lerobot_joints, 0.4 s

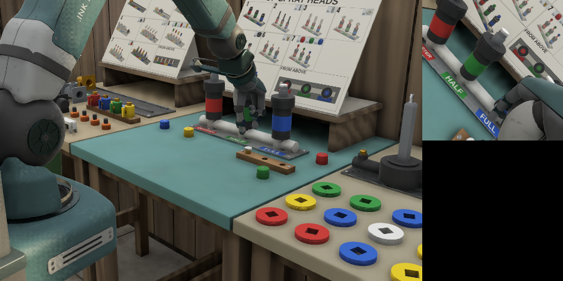R joints 4 25 109 9 0, 634 -23 78, 1 0 -100, 100 -7 1, 20, tips 15 22 124, 16 71 126, 6 43 74. Torso joints 526. Base. Camera -337 -580 413, 78 53 -32, 57 -82 1
{"j1.pos": 3.8, "j2.pos": 24.7, "j3.pos": 108.7, "j4.pos": 9.2, "j5.pos": 0.2, "grip.pos": 21, "thumb_x.pos": 15.4, "thumb_y.pos": 22.5, "thumb_z.pos": 124.5, "index_x.pos": 15.7, "index_y.pos": 71.5, "index_z.pos": 125.7, "middle_x.pos": 6.2, "middle_y.pos": 43.5, "middle_z.pos": 74.2, "t1.pos": 526.0, "forward.pos": 0.0, "left.pos": 0.0, "turn_left.pos": 0.0}

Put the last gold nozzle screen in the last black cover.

{"j1.pos": 4.2, "j2.pos": 27.3, "j3.pos": 110.7, "j4.pos": 4.8, "j5.pos": -0.2, "grip.pos": 21, "thumb_x.pos": 15.3, "thumb_y.pos": 22.7, "thumb_z.pos": 124.5, "index_x.pos": 15.7, "index_y.pos": 71.4, "index_z.pos": 125.6, "middle_x.pos": 6.2, "middle_y.pos": 43.6, "middle_z.pos": 74.5, "t1.pos": 526.1, "forward.pos": 0.0, "left.pos": 0.0, "turn_left.pos": 0.0}
